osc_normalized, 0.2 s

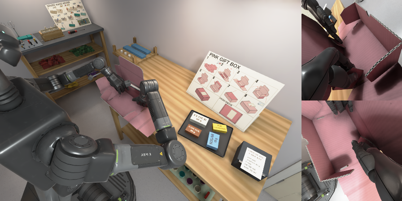R 394 -89 880, -54 7 -84, 76 46 -45, 29, tips 55 104 74, 27 143 97, 4 152 104, -17 142 101, -40 122 85. L 483 124 860, 23 -4 -97, 12 99 -1, 0, tips 17 -39 123, 21 -52 126, 4 -48 123, -12 -44 120, -28 -88 110. Base. Camera 12 -473 1530, 56 41 -72, 58 -81 0

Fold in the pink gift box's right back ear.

[-0.002, -0.003, 0.000, 0.000, 0.000, 0.000, 0.37, 0.000, 0.000, 0.000, 0.000, 0.000, 0.000, 0.001, 0.007, -0.009, 0.000, 0.000, 0.000, 0.000, 0.000, 0.000, -0.002, -0.003, 0.001, 0.000, 0.000, 0.000, 0.99, 0.000, 0.000, 0.000, 0.000, 0.000, 0.000, 0.000, 0.000, 0.000, 0.000, 0.000, 0.000, 0.000, 0.000, 0.000, 0.000, 0.000, 0.000]
